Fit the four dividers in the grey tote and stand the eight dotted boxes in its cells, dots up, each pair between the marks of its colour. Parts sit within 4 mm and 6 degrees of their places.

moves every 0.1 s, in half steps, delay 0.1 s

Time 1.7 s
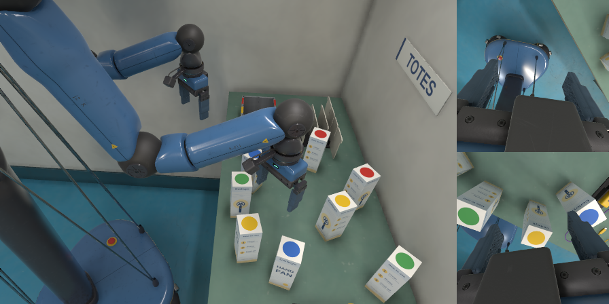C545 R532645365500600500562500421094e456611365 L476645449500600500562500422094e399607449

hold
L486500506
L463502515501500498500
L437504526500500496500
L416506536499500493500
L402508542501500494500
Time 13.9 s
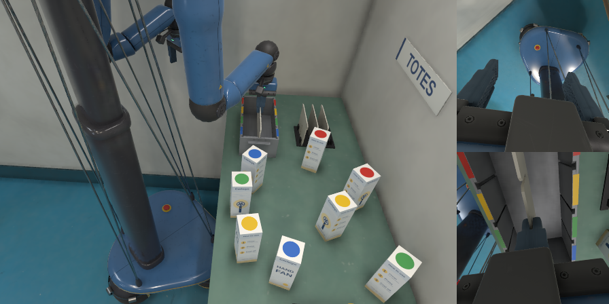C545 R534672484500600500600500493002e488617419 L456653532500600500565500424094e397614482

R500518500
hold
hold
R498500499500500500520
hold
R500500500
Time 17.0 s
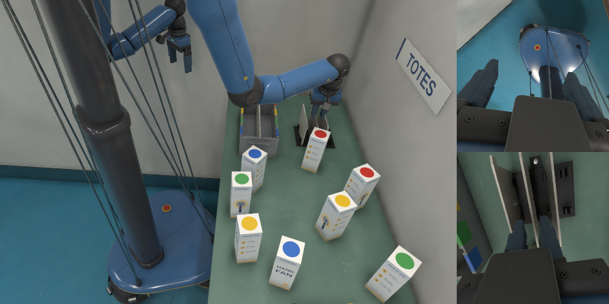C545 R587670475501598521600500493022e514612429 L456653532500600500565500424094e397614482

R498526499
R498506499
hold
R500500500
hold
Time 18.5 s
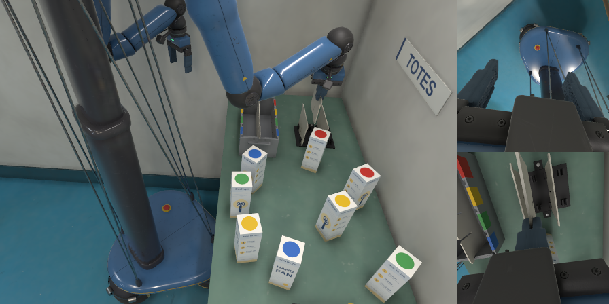C545 R580647474504598520598500482002e507614427 L456653532500600500565500424094e397614482

R421496487500556500500
R424500490501558503500
R431500494501556503500
R436500494500556500500
R437500495500558500500
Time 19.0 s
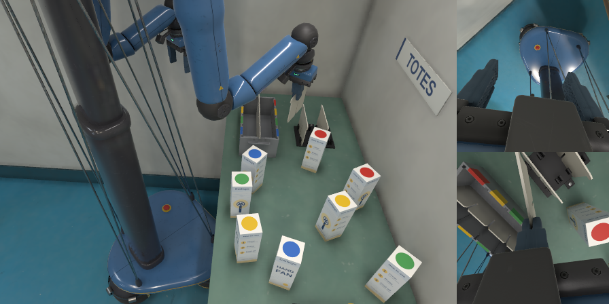C545 R561646471513598517579500439002e492617420 L456653532500600500565500424094e397614482

R437500497500558500500
R435500496502558501500
R435500496502558501500
R434500498499556502500
R434502498499554502500
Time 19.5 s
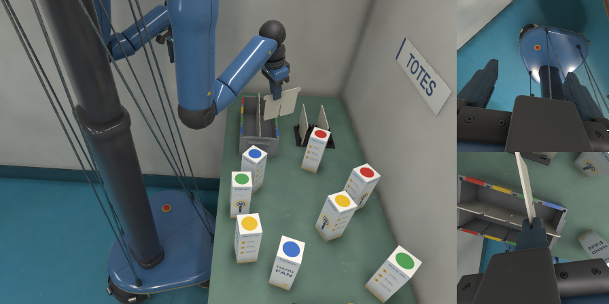C545 R543646470520598507535500406002e481617410 L456653532500600500565500424094e397614482

R437504495502552501500
R451508495502540501500
R465512498499526502500
R483510498500512500500
hold
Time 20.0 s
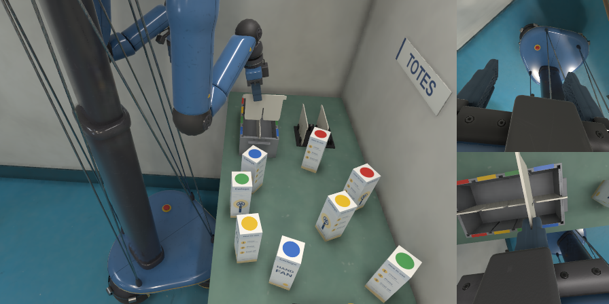C545 R528647469521598498494500400002e479616404 L456653532500600500565500424094e397614482

R500500500
hold
hold
R499500502
R499502502
R499506502
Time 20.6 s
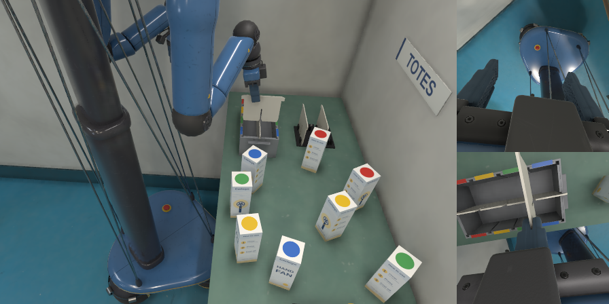C545 R528648469521598499493500400002e479616403 L456653532500600500565500424094e397614482

R500512500
R498520499
R498528499
R500538500
R500548500
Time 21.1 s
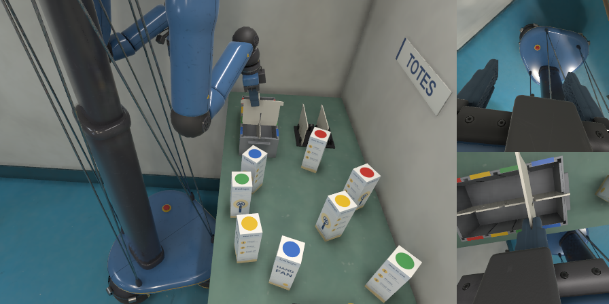C545 R527654469521598498493500400002e479616402 L456653532500600500565500424094e397614482

R500558500
R500564500
R500564500
R500560500
R500546500
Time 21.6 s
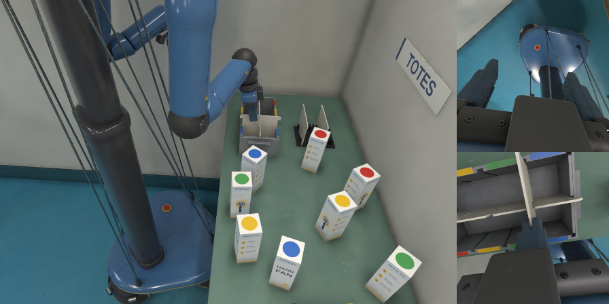C545 R527672469521598498493500400002e477615400 L456653532500600500565500424094e397614482

R500532500
R500516500
hold
hold
R500500500500500500520
hold
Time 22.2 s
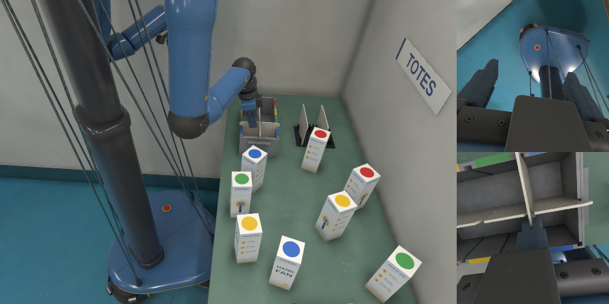C545 R528677469521598498493500400002e477615400 L456653532500600500565500424094e397614482

hold
hold
hold
hold
R502486501
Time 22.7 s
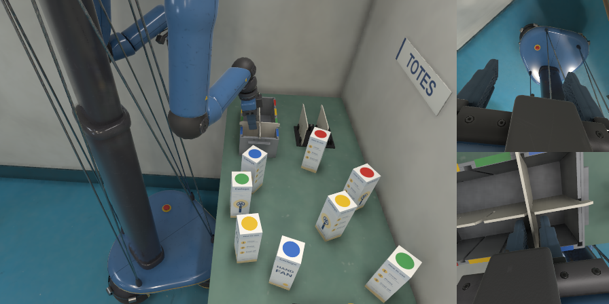C545 R528677469521598498493500400022e477615400 L456653532500600500565500424094e397614482

R504464500
R524456501500492500500
R554462505499480502500
R575474507499466502500
R584486507500452500500
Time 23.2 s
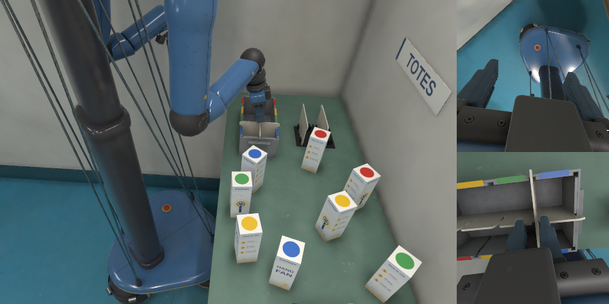C545 R538667470520598502508500400022e478616405 L456653532500600500565500424094e397614482

R584494507500444500500
R580496505500440500500
R578494506501440498500
R574494504499442497500
R573496506499442497500
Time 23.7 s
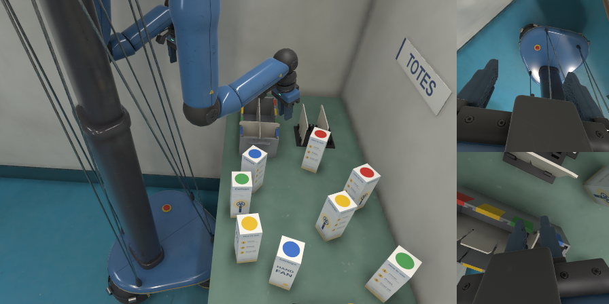C545 R558666472517598512555501416022e485617415 L456653532500600500565500424094e397614482

R573496506500442500500
R575496507500440500500
R576496505500440500500
R580494505500442500500
R584494507499444497500
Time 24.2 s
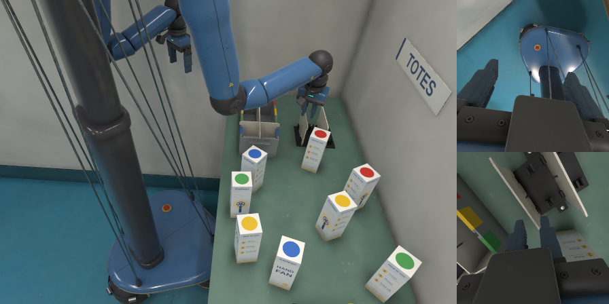C545 R582665473507598520593501464022e507614426 L456653532500600500565500424094e397614482

R576494505499450497500
R561496504500462500500
R539496502500478500500
R515496501
R502498501
